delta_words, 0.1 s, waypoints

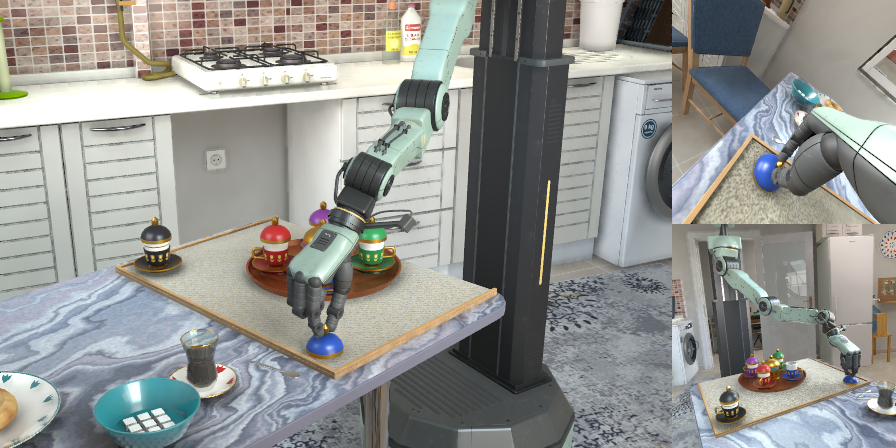R -23 615 1246, -3 100 -3, -69 -4 -72, 2, tips 20 39 149, 22 69 150, 8 53 89, -13 48 79. Base. Camera 671, 0 33 94, 100 0 0

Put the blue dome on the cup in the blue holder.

R up 28 cw 1 close 2t501510497i502491497m500500492r500500493 B500500500
